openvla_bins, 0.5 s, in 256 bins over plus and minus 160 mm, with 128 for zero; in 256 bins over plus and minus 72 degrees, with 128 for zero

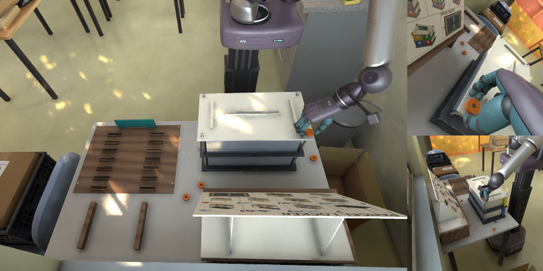R 354 -11 791, 6 57 82, -100 8 2, 33, tips 15 23 125, 23 70 125, 6 70 125, -10 40 64, -21 39 59. Base. Camera 917, -6 -57 -82

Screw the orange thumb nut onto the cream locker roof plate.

128 129 127 121 71 46 86 128 128 128 128 128 128 128 128 128 128 128 129 128 128 128 128 128 128
